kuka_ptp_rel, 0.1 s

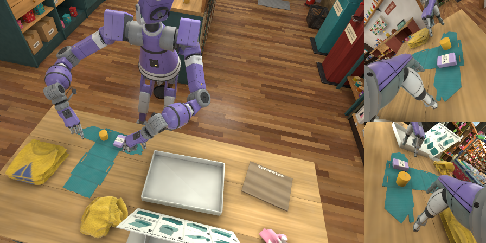R joints 54 58 -32 93 84 -60 -32, 519 -284 60, 5 5 -100, 69 72 7, 64, tips 15 -8 124, 15 97 126, 6 44 74, -10 40 66. L joints 74 23 -49 79 70 -67 -31, 565 17 60, 2 -6 -100, -38 92 -7, 62, tips 15 7 124, 15 -97 126, 6 -44 74, -10 -40 66. Torso joints 462. Base. Camera 1157 269 1042, -64 -3 -77, -15 99 8

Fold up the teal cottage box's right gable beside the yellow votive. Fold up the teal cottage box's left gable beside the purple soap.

R: PTP_REL {A1 -0.07, A2 -0.45, A3 0.01, A4 -1.50, A5 1.51, A6 -0.75, A7 -3.68}
R: GRIP(48.7)
R: SET_thumb({thumb_x 0.0, thumb_y 1.8, thumb_z 0.2})
R: SET_index({index_x 0.1, index_y -2.6, index_z -3.9})
L: PTP_REL {A1 -0.12, A2 -0.09, A3 0.09, A4 -1.41, A5 1.58, A6 -0.39, A7 -3.50}
L: GRIP(49.0)
L: SET_thumb({thumb_x 0.1, thumb_y -3.1, thumb_z -1.4})
